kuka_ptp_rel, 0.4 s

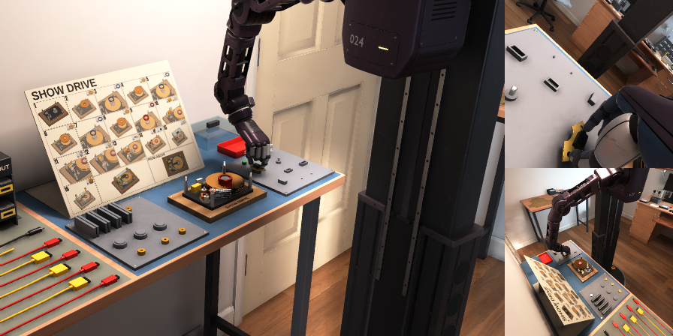R joints -27 70 -62 55 -14 54 -7, -26 -457 36, 0 0 -100, -17 99 0, 15, tips 13 20 104, 12 58 105, 5 37 62, -8 34 55, -18 33 50. Torso joints 915. Base. Camera 1024 763 754, -59 -69 -41, -78 63 6

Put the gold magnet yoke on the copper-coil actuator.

GRIP(5.3)
SET_thumb({thumb_x 0.0, thumb_y 6.8, thumb_z 0.0})
SET_index({index_x 0.4, index_y -6.5, index_z 0.1})
